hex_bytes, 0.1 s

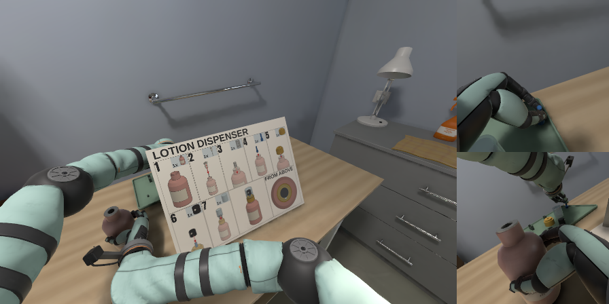R -302 400 264, -88 36 30, 32 -1 95, 60, tips 13 4 104, 18 76 105, 4 76 105. L -174 424 613, 52 79 33, 55 0 -84, 0, tips 13 -30 104, 14 -46 106, 5 -37 60. Base. Camera 462, -2 54 84, 100 3 0

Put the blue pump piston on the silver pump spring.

80080080080080080071B800800800800800800800800800800800800800800800FFF800800800800800800800800800800800800
